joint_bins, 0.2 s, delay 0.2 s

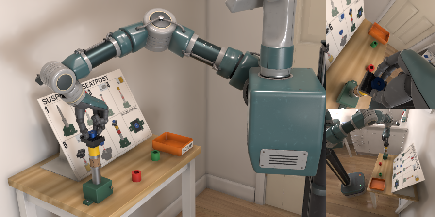R joints 117 6 -125 69 119 -110 166, 555 -67 980, 0 -1 -100, -47 -88 1, 24, tips 15 27 125, 24 66 125, 6 65 126, -10 40 66, -21 39 59. Torso joints 612. Base. Camera 137 979 1469, 18 -92 -36, -98 -18 -3

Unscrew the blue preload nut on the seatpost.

141 140 129 169 93 156 76 15 129 136 125 127 124 126 128 125 127 128 128 125 129 128 126 127 128 128 128
